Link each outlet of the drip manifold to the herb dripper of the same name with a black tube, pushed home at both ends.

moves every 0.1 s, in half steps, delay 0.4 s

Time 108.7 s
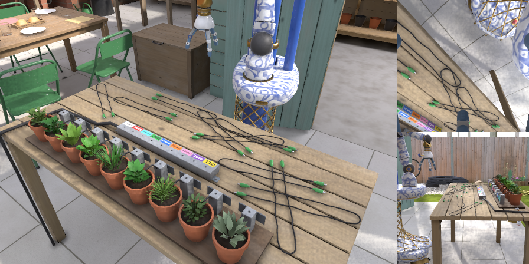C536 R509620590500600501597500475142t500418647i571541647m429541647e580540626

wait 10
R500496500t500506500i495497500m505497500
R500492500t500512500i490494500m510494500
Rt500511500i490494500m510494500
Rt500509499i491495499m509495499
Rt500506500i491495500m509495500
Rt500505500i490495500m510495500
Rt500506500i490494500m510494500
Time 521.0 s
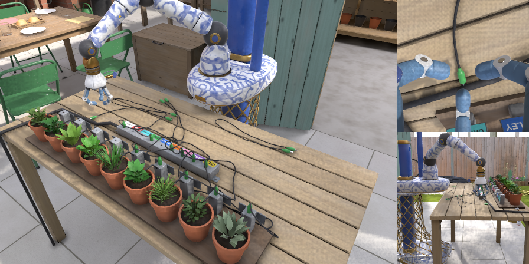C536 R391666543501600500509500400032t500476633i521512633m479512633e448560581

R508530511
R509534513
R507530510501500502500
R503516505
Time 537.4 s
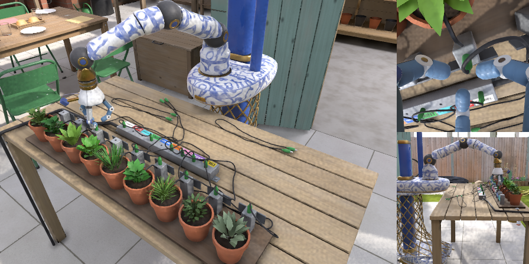C536 R405652484499600499500501600032t500476632i521512633m479512633e476563518

R521474529501420502500
R521480529503416500500
R520484528503416500500
R520486528501418502500
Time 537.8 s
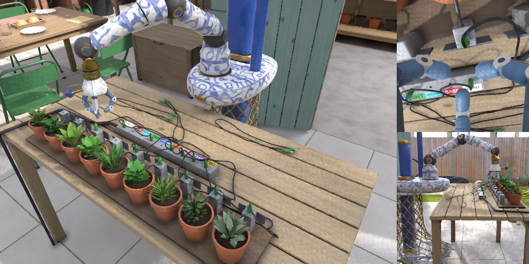C536 R409644489499600498469501595032t500476632i521512633m479512633e480554522

R520488528501418502500
R520492525501416502500
R519494526501416502500
R519496526501416502500
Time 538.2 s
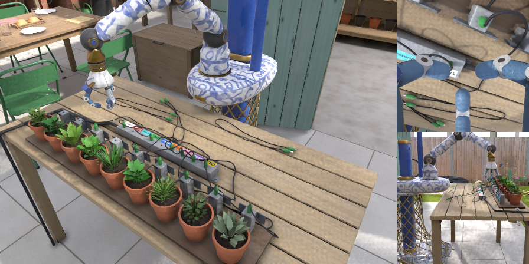C536 R413641495499600499419500558032t500476632i521512633m479512633e482545529

R520498528503416500500
R519500526503418500500
R519500526502418499500
R519502526500416500500
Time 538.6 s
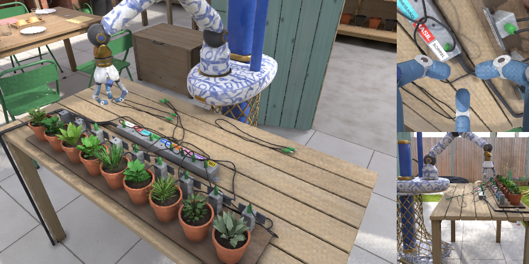C536 R417639500499600499400499506032t500476632i521512633m479512633e483540535

R520504525501416502500
R519504523501416502500
R517506524503416500500
R516508526503418500500
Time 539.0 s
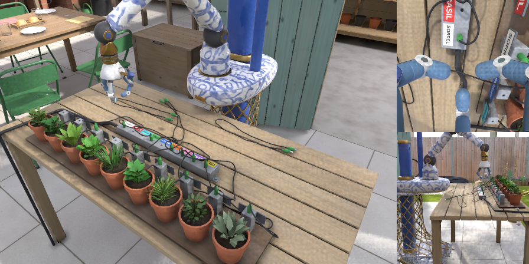C536 R422639506500600499416499446032t500476632i521512633m479512633e483536542

R517508524500418500500
R517510524500416500500
R517512524503416500500
R517512524503416500500
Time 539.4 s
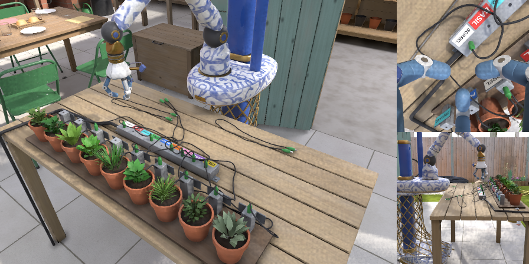C536 R426641511499600500465499406032t500476632i521512633m479512633e483532548

R517514524500416500500
R516518523500416500500
R516520523501418502500
R515522521501418502500
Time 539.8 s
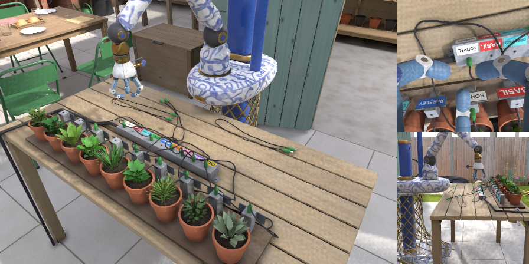C536 R430643516500600500528500404032t500476632i521512633m479512633e483530554

R515524521502418499500
R514528519502422499500
R510530515500446500500
R507528510500474500500
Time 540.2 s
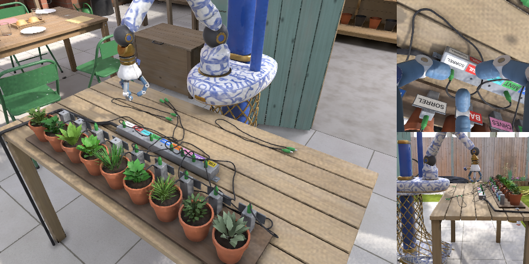C536 R434647521499600500580500439032t500476632i521512633m479512633e482529559

R503518505
R501506502
hold
hold
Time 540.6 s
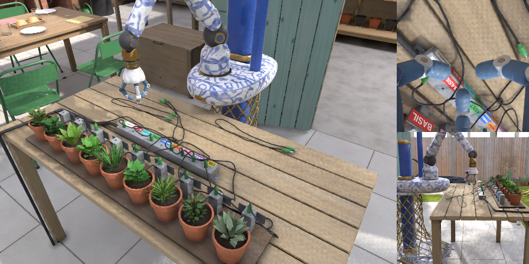C536 R436653525500600500599500483032t500476632i521512633m479512633e479530562

hold
B494497500
B483491500
B471485500
B464481500
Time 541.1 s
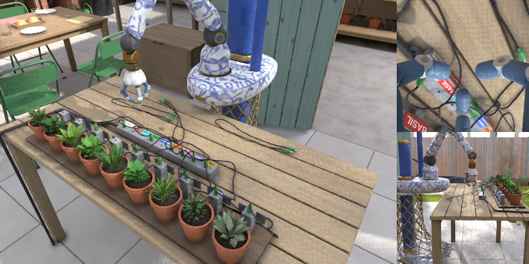C536 R437655525500600500599500485032t500476632i521512633m479512633e478531562

B460479500
B460479500
B465482500
B473486500
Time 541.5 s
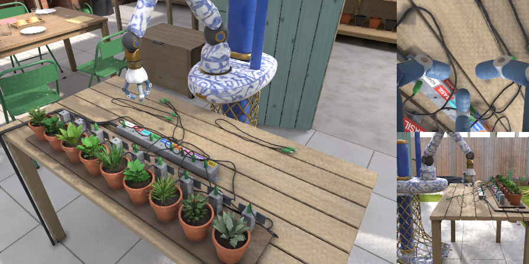C536 R438655533500600500599500485032t500476632i521512633m479512633e479531569

R500500497 B484491500
hold
hold
hold
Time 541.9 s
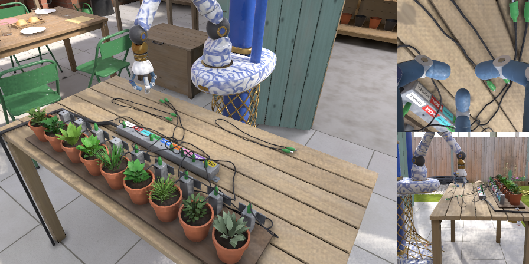C536 R442655554500600500599500484032t500476632i521512633m479512633e483531591

hold
hold
hold
R512510489
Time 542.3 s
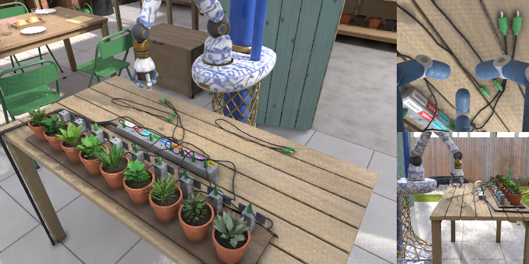C536 R442655556500600500599500484032t500476632i521512633m479512633e483531593

R526524479
R545538463
R560548450
R564556445
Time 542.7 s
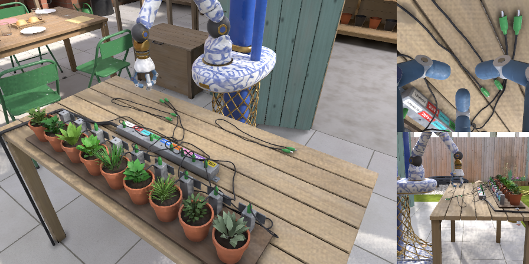C536 R442655556500600500599500484032t500476632i521512633m479512633e483531592

R560560450
R540550466
R520536483
R506518495
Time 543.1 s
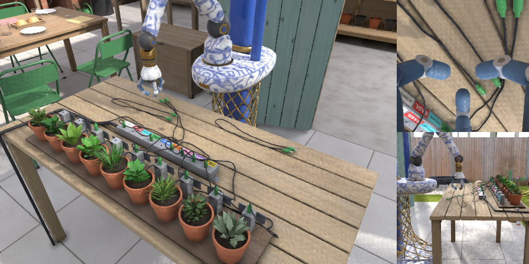C536 R451663548500600500599500485032t500476632i521512633m479512633e482534585

hold
hold
hold
R503500493
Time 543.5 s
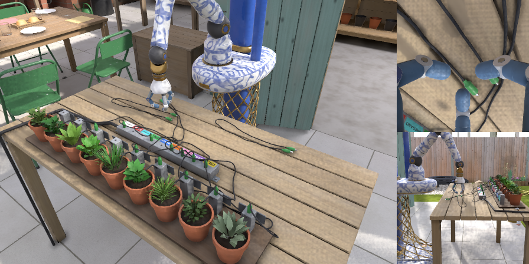C536 R460674541500600500599500484032t500476632i521512633m479512633e481539575

R506504484500498500500
R506512474500496500500
R507520468500496500500
R506528474500496500500
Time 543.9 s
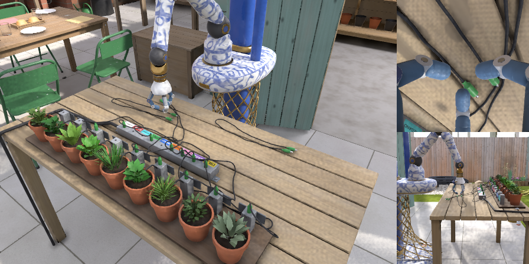C536 R460674540500600500599500485032t500476632i521512633m479512633e481540574

R506534484
R503528490
R500518497
R500508500
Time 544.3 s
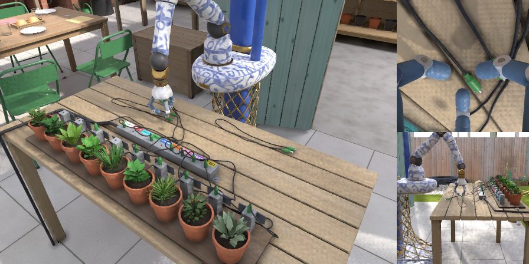C536 R462678535500600500599500487032t500476632i521512633m479512633e481542570

hold
Ri500502501
R502502499498500501500i500503501
Rt500503500i498501501m502499500
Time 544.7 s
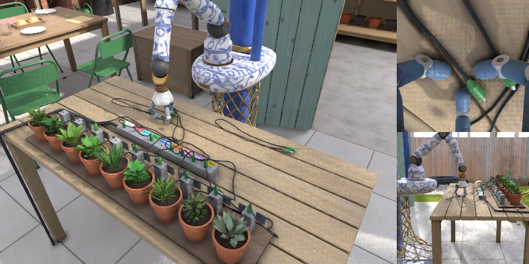C536 R462683533500600501599500488031t500476632i521510632m479512633e479547566

Rt500505500i496500501m504498500
hold
Rt500504500i495499500m504498500
Rt500503500i495499500m504497500
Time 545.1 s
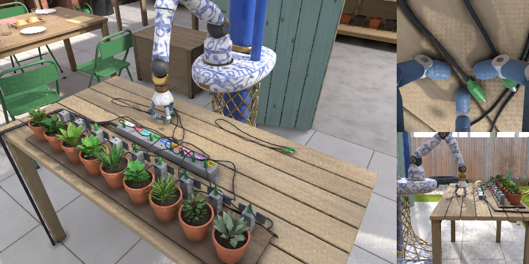C536 R462683533500600501599500488031t500477632i521510632m480512633e479547566

Rt500503500i495499500m504497500
Rt500503500i496499501m504497500
R501502502t500504500i496499501m505498500
Rt500504500i496499500m505498500
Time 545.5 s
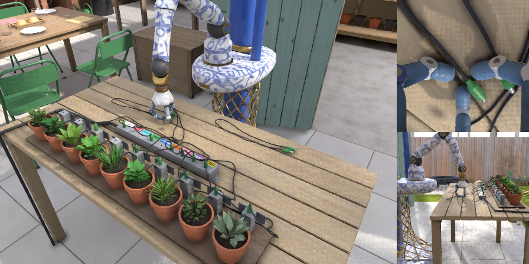C536 R462683533500600501599500488020t500482632i516508632m484509633e479547566

Rt500504500i500501500m505498500
R500502500t500504500m505498500
Rt500504500m504498500
Rt500505500m500501500
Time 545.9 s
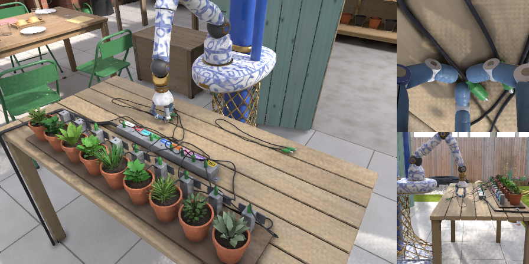C536 R462683533500600500599500488012t500486632i512506632m488506633e479547566

Rt500505500m499501500
Rt500505500
Rt500505500
Rt500505500
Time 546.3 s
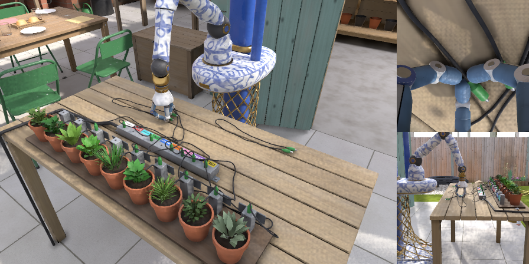C536 R462683533500600500599500488005t500491632i513507632m493504632e479547566

Rt500505500
Rt500501499i498498499m502498499
Rt500503497i495496497m505496497
Rt500505496i492495495m508494495
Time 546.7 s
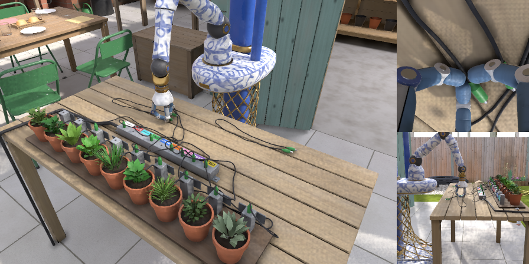C536 R462683533500600500599500488004t500495633i513508632m492506633e479547566

Ri492495495m508494494
R501500502
R501494502
R500484503
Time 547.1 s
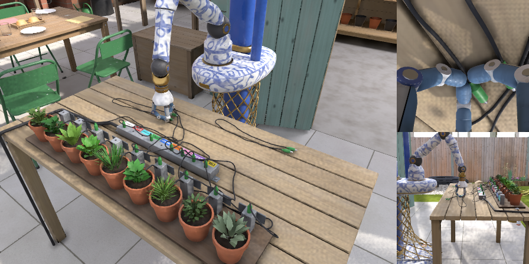C536 R462683533500600500599500488003t500496632i511507632m492506632e479547566

R497470502t500504497i496497497m506496496
R497462502t500503498i498498498m504497497
R495458503
R494458505
